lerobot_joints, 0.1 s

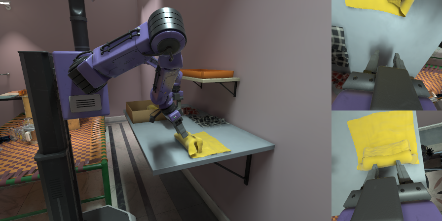R joints 125 43 35 135 -108 -65 122, 440 -187 873, 47 -5 -88, -6 -100 3, 51. L joints 113 15 57 91 -44 -77 -7, 499 29 912, 0 0 -100, -100 5 0, 43. Torso joints 738. Base. Camera 82 -882 1191, 36 90 -26, 93 -37 -1
{"right_j1.pos": 125.4, "right_j2.pos": 42.8, "right_j3.pos": 34.8, "right_j4.pos": 134.9, "right_j5.pos": -108.5, "right_j6.pos": -65.1, "right_j7.pos": 122.2, "right_grip.pos": 55, "left_j1.pos": 113.0, "left_j2.pos": 14.7, "left_j3.pos": 57.2, "left_j4.pos": 90.9, "left_j5.pos": -44.2, "left_j6.pos": -76.7, "left_j7.pos": -7.0, "left_grip.pos": 45, "t1.pos": 738.2, "forward.pos": 0.0, "left.pos": 0.0, "turn_left.pos": 0.0}

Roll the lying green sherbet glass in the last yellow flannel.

{"right_j1.pos": 123.9, "right_j2.pos": 42.4, "right_j3.pos": 34.5, "right_j4.pos": 134.6, "right_j5.pos": -110.2, "right_j6.pos": -65.0, "right_j7.pos": 123.3, "right_grip.pos": 55, "left_j1.pos": 113.0, "left_j2.pos": 14.7, "left_j3.pos": 57.2, "left_j4.pos": 90.9, "left_j5.pos": -44.2, "left_j6.pos": -76.7, "left_j7.pos": -7.0, "left_grip.pos": 45, "t1.pos": 738.2, "forward.pos": -0.2, "left.pos": 0.0, "turn_left.pos": 0.0}
